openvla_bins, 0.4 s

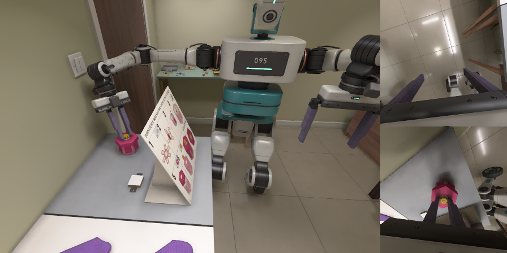R -269 32 742, 26 91 32, 69 -40 60, 28. L 420 42 550, 1 84 55, -98 -11 18, 128. Base. Camera 512, -1 -84 -55

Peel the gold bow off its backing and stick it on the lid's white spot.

128 128 128 128 128 128 72 128 128 128 128 128 128 255 128 128 128
